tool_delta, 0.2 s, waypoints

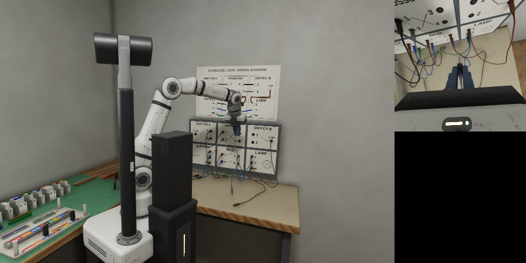R 234 219 1309, 20 91 36, 87 0 -50, 10. Base. Camera 556, 0 16 99, 100 -2 0

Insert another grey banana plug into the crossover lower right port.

R516483535502501493490 B500500500
